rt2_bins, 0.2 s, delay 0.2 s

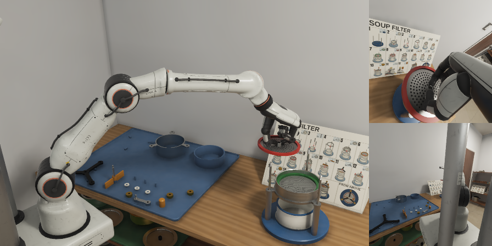R 729 -404 311, -1 1 -100, 83 -55 -2, 3, tips 24 48 154, 26 81 156, 9 64 89, -15 61 79, -31 60 72. Base. Camera -419 -1119 1036, 62 66 -42, 71 -70 -4

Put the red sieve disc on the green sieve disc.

0 132 108 123 128 127 128 255 128 128 128 128 128 128 128 128 128 128 128 128 128 128 128 128 128 128
